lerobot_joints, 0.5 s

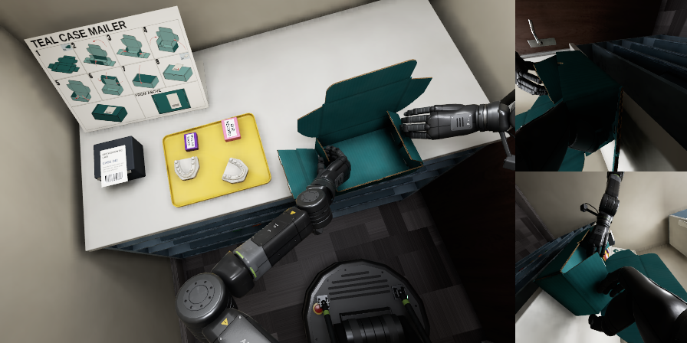R joints 34 19 -19 89 68 -75 -81, 540 -95 969, 48 22 -85, -10 98 19, 43, tips 15 16 124, 20 71 125, 4 78 126, -12 79 122, -27 81 109. L joints 50 46 -82 102 11 -29 -17, 526 136 888, 82 16 -56, -10 99 14, 0, tips 16 -39 124, 21 -53 125, 5 -51 124, -12 -49 121, -28 -51 109. Torso joints 378. Base. Camera 234 286 1704, 33 5 -94, -13 -99 -10
{"right_j1.pos": 34.0, "right_j2.pos": 18.8, "right_j3.pos": -18.9, "right_j4.pos": 88.7, "right_j5.pos": 67.9, "right_j6.pos": -74.6, "right_j7.pos": -80.8, "right_grip.pos": 45, "right_thumb_x.pos": 14.6, "right_thumb_y.pos": 16.0, "right_thumb_z.pos": 124.2, "right_index_x.pos": 20.3, "right_index_y.pos": 70.8, "right_index_z.pos": 124.5, "right_middle_x.pos": 4.1, "right_middle_y.pos": 78.1, "right_middle_z.pos": 125.6, "right_ring_x.pos": -12.1, "right_ring_y.pos": 78.9, "right_ring_z.pos": 121.8, "right_little_x.pos": -27.5, "right_little_y.pos": 80.5, "right_little_z.pos": 109.1, "left_j1.pos": 50.3, "left_j2.pos": 46.3, "left_j3.pos": -81.7, "left_j4.pos": 102.4, "left_j5.pos": 10.8, "left_j6.pos": -28.5, "left_j7.pos": -17.0, "left_grip.pos": 0, "left_thumb_x.pos": 15.7, "left_thumb_y.pos": -38.8, "left_thumb_z.pos": 123.9, "left_index_x.pos": 21.3, "left_index_y.pos": -53.2, "left_index_z.pos": 125.2, "left_middle_x.pos": 4.5, "left_middle_y.pos": -50.9, "left_middle_z.pos": 123.6, "left_ring_x.pos": -12.2, "left_ring_y.pos": -48.5, "left_ring_z.pos": 120.9, "left_little_x.pos": -27.9, "left_little_y.pos": -51.1, "left_little_z.pos": 109.4, "t1.pos": 378.1, "forward.pos": 0.0, "left.pos": 0.0, "turn_left.pos": 0.0}

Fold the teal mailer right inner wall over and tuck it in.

{"right_j1.pos": 35.9, "right_j2.pos": 15.8, "right_j3.pos": -24.0, "right_j4.pos": 79.2, "right_j5.pos": 64.5, "right_j6.pos": -74.2, "right_j7.pos": -82.4, "right_grip.pos": 35, "right_thumb_x.pos": 15.6, "right_thumb_y.pos": 26.2, "right_thumb_z.pos": 123.2, "right_index_x.pos": 20.7, "right_index_y.pos": 69.1, "right_index_z.pos": 124.3, "right_middle_x.pos": 4.1, "right_middle_y.pos": 75.0, "right_middle_z.pos": 124.6, "right_ring_x.pos": -12.1, "right_ring_y.pos": 74.1, "right_ring_z.pos": 121.8, "right_little_x.pos": -27.5, "right_little_y.pos": 76.1, "right_little_z.pos": 109.1, "left_j1.pos": 48.2, "left_j2.pos": 46.0, "left_j3.pos": -80.4, "left_j4.pos": 101.8, "left_j5.pos": 7.5, "left_j6.pos": -27.8, "left_j7.pos": -16.3, "left_grip.pos": 0, "left_thumb_x.pos": 17.2, "left_thumb_y.pos": -53.7, "left_thumb_z.pos": 118.2, "left_index_x.pos": 20.3, "left_index_y.pos": -44.3, "left_index_z.pos": 121.5, "left_middle_x.pos": 3.9, "left_middle_y.pos": -48.2, "left_middle_z.pos": 122.3, "left_ring_x.pos": -12.2, "left_ring_y.pos": -48.3, "left_ring_z.pos": 120.8, "left_little_x.pos": -27.7, "left_little_y.pos": -52.0, "left_little_z.pos": 109.4, "t1.pos": 377.8, "forward.pos": 0.0, "left.pos": 0.2, "turn_left.pos": 0.0}
